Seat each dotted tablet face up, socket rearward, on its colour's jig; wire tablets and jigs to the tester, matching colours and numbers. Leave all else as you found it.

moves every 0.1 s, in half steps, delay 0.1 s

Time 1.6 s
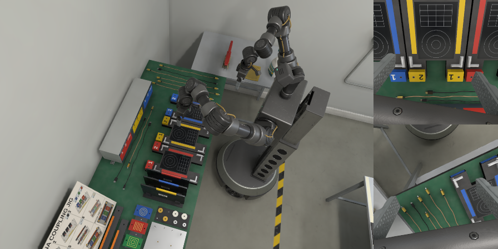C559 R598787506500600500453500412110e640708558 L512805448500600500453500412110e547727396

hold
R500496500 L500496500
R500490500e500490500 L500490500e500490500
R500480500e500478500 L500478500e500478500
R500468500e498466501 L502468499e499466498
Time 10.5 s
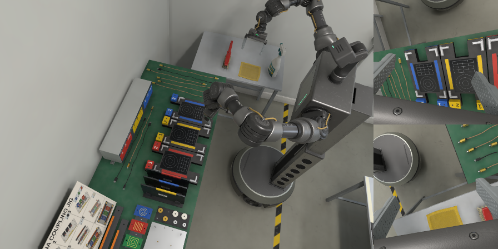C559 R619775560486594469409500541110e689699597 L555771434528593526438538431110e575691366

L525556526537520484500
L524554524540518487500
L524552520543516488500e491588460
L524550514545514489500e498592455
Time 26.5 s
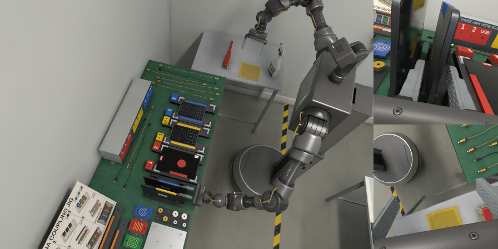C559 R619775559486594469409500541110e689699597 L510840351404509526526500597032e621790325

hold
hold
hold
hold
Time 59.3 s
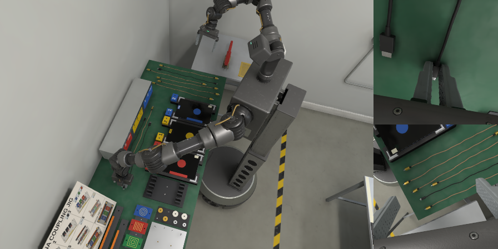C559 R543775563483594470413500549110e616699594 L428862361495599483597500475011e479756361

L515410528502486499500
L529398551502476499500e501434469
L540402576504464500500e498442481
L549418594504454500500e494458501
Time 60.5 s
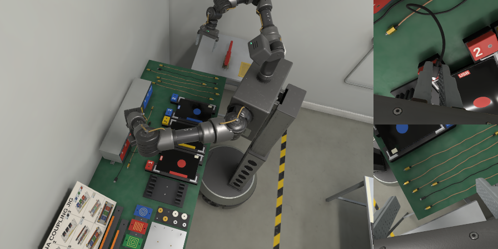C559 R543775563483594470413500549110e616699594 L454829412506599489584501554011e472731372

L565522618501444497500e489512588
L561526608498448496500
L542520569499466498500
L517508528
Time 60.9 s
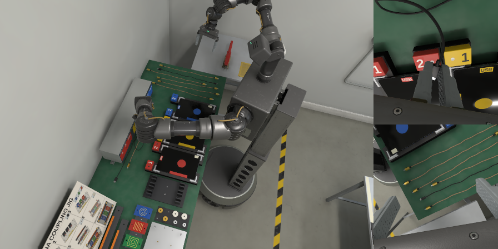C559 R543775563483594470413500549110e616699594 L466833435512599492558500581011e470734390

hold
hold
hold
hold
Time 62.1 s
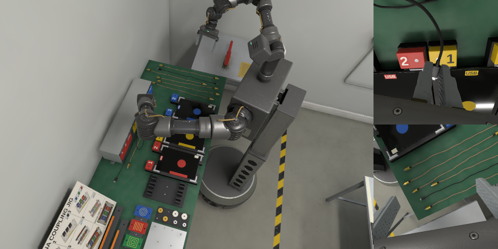C559 R543775563483594470413500549110e616699594 L468834439512599493553499585011e470736392

hold
hold
hold
hold
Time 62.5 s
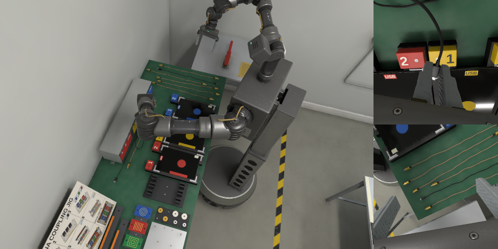C559 R543775563483594470413500549110e616699594 L468834439512599493553499585011e470736392

hold
hold
hold
hold
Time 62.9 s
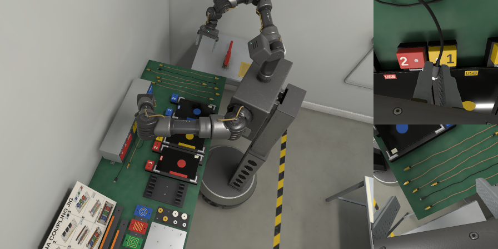C559 R543775563483594470413500549110e616699594 L468834439512599493553499585011e470736392

L524524540499480498500
L549552577498462496500
L560580585496458495500
L551590565497466497500
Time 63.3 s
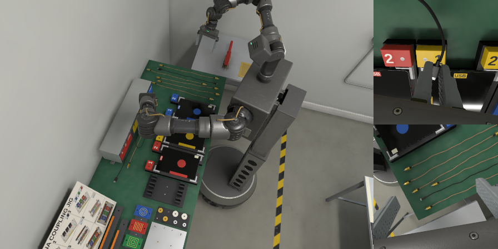C559 R543774563483594471413500549110e616699594 L473839446515599494542499591011e471741398

L544578535500478500500
L537554510
L522526499502496499500
hold
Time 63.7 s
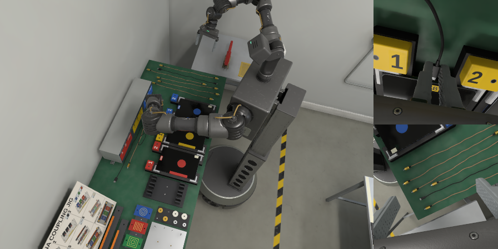C559 R543775564483594470413500549110e616699594 L482854455517598495526500597011e474753407

L500500500500500500500
hold
L500500500
hold
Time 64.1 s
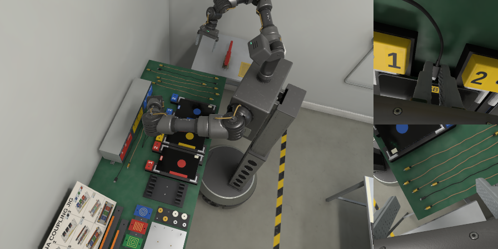C559 R543775563483594470413500549110e616699594 L483855455517598495525500597011e474755407

hold
hold
L504500498
L510500498
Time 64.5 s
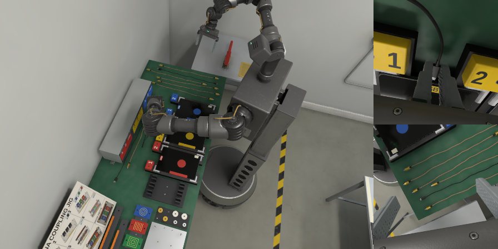C559 R543774563483594470413500549110e616699594 L483855455517598496525500597011e474755407

L512500497
L514498496
L519498494
L527498492
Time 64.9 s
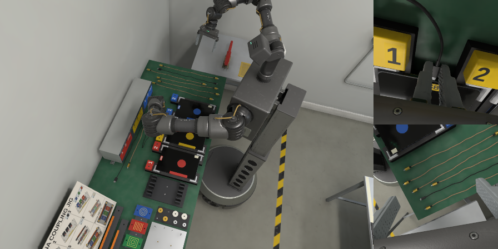C559 R543775563483594470413500549110e616699594 L485855455516599496525500597011e474755406

L534500492
L535500491e500498500
Le500498504
hold
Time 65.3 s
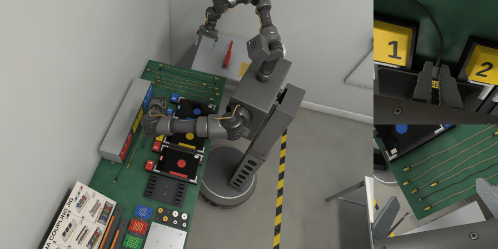C559 R542775563484594470413500549110e616699594 L486855454514599496525500597011e473754405

L515500495
L504500500
L502500499
L502498499
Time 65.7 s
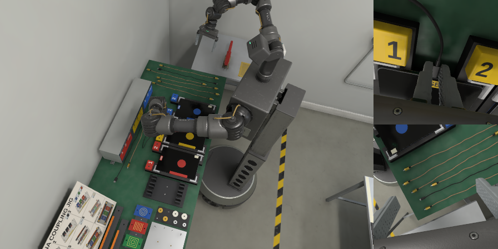C559 R543775563484594470413500549110e616699594 L486855454516599496525500597011e474754406

hold
hold
L500500500500500500500
hold
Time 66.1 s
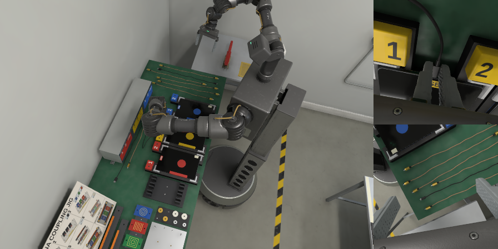C559 R543775563483594470413500549110e616699594 L486856454517599496525500597011e474754406

hold
hold
L500500500500500500510
hold
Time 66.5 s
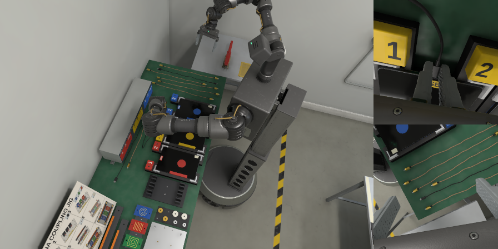C559 R543775563483594470413500549110e616699594 L486856454516599496525500597011e474754406

hold
hold
L498488501
L495462502
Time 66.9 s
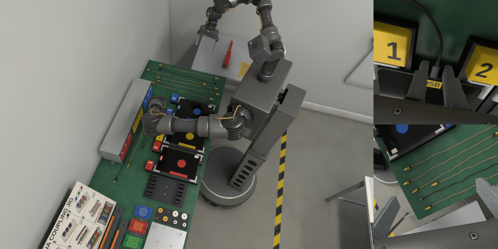C559 R543775563483594470413500549110e616699594 L486856454516599496525500597021e474754406

L488438512500488500540
L480430533503466501540
L475438553506446499528
L473458562508436499500
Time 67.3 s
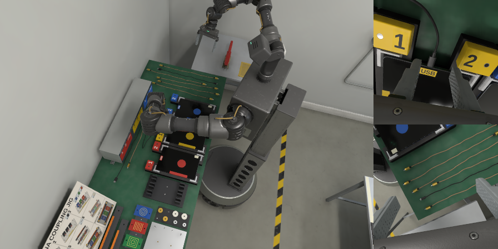C559 R543775563483594470413500549110e616699594 L484845457516599498515499599049e472748405

L473480567508430499500
L473494571509430496500
L471502572510430493500
L471508572510430493500
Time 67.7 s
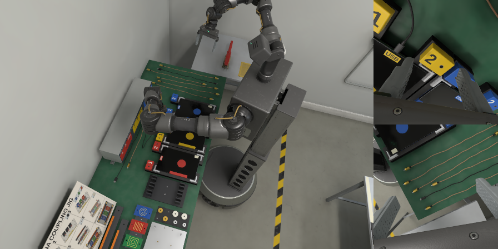C559 R543775563483594470413500549110e616699594 L478840471515598511468494595063e473749407

L470512570509432491500
L468516571510432487500
L466522572511432486500e516532530
L467530569512434484500
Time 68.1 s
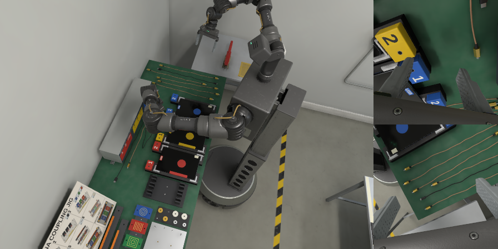C559 R543775563483594470413500549110e616699594 L472842486513596525427492568063e475756412

L465534564512438484500
L467540550509452485500
L473536534507468490500
L486522517503484497500
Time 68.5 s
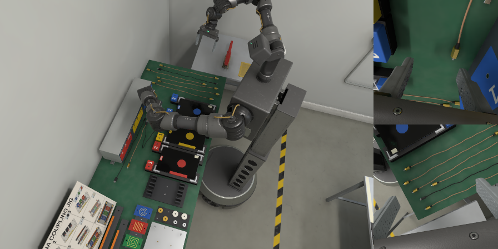C559 R543775563483594470413500549110e616699594 L465849498511592537405499532063e479763419

hold
L500500500
hold
hold
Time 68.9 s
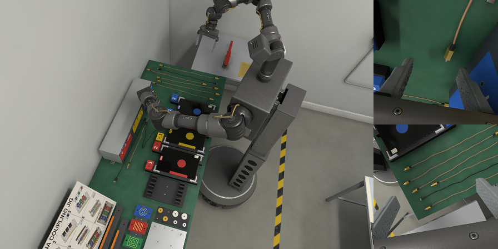C559 R543775563483594470413500549110e616699594 L463851501510592539403500525063e481765422

L500516500
L500538500502502499500
L500550500
L497546499
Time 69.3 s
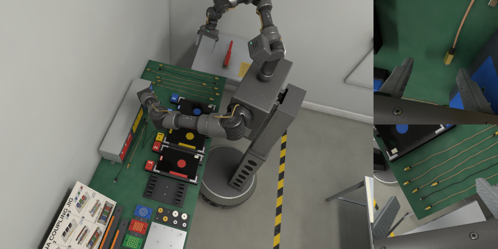C559 R543775563483594470413500549110e616699594 L463855501510591539403500525063e482767423

L500528500
hold
L500500500
L500500500500502500460
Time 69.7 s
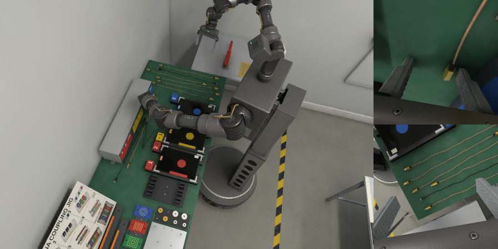C559 R543775563483594470413500549110e616699594 L463861501511591539403500526063e485770426

L500500500500502500460
L500500500500500500460
L500500500500500500460
L500500500500500500466
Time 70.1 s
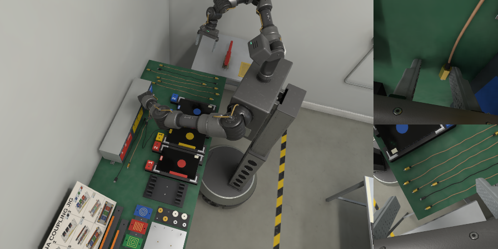C559 R543775563483594470413500549110e616699594 L463861501511591539403500526034e485770426

hold
hold
hold
hold
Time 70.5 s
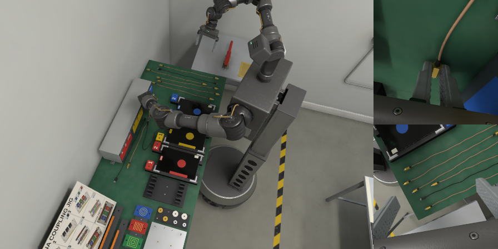C559 R543775563483594470413500549110e616699594 L463861501511591539403500526012e485770426

hold
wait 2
L501500497
L503500497
hold
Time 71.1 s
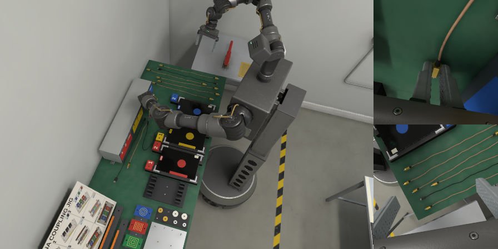C559 R543775563483594470413500549110e616699594 L463861500511591539403500526012e485770426

hold
hold
L500478489502504505500
L498456475505510511500
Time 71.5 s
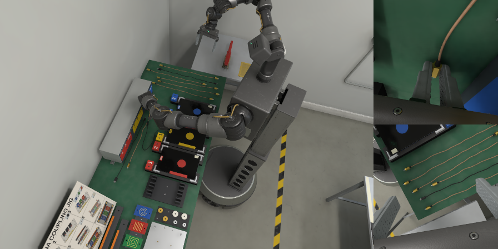C559 R543775563483594470413500549110e616699594 L463861500511591539403500526012e485771425

L495448445509524525500
L497454420513538538500
L499464404514544546500e469476352
L500470402512546547500e483474359
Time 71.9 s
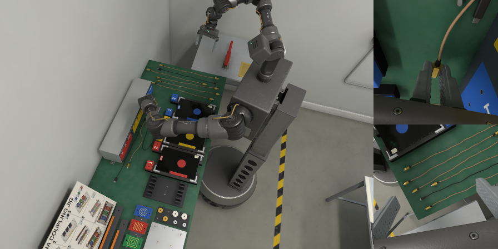C559 R543775563483594470413500549110e616699594 L463853491502590543410483540012e478767406

L503474398509546549500e495476362
L500476397507544550500e508480365
L501478394506542552500e518482369
L499480393504542553500
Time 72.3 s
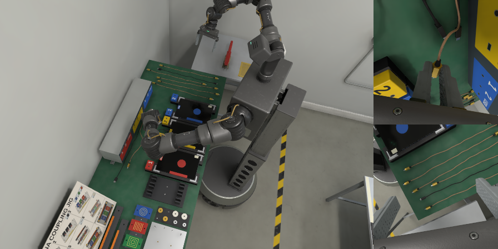C559 R543775563483594470413500549110e616699594 L463847470486585551438452563012e476762377

L500482391500540555500
L499482389498540555500
L500484391495538557500
L498484392493536558500
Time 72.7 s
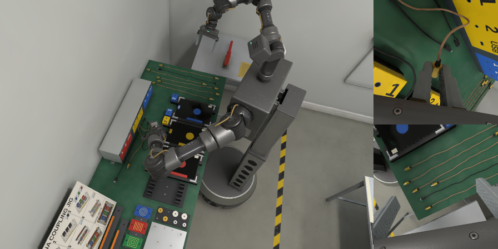C559 R543775563483594470413500549110e616699594 L463843448470576557480436575012e484759352

L498486392490534557500
L498488392489532560500
L499490393487530560500
L499490393484530562500
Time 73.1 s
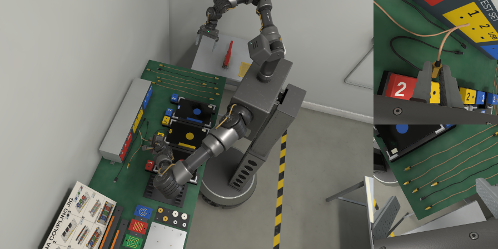C559 R543775563483594470413500549110e616699594 L462840426456566561523442578012e496756332

L499494395481528561500
L498498398481526561500
L498504402480522559500e522502481
L497510409480518557500
